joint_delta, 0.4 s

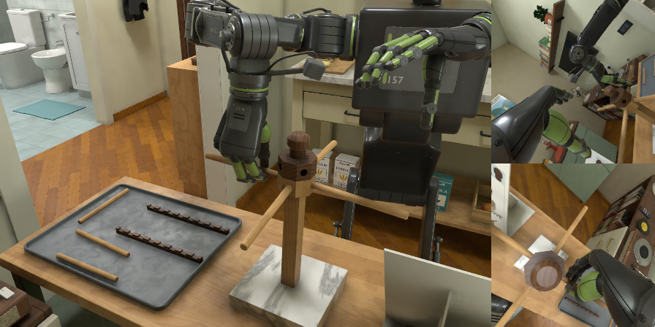R joints 107 46 -99 85 95 -91 50, 504 -260 1083, -50 8 -86, 84 -20 -50, 8, tips 14 34 125, 24 57 126, 6 57 126, -11 43 57, -22 42 52. L joints -66 146 82 111 50 -29 45, 515 -57 1224, 55 -34 -76, -30 77 -56, 96, tips 15 12 123, 21 -106 124, 4 -106 125, -13 -107 122, -28 -104 102. Torso joints 458. Base. Camera 1123 -86 1430, -84 -27 -46, -29 96 -3

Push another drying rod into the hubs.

R500500500500500500500511t500493500i500507500m500508500r500500501 L500500500500501500500500
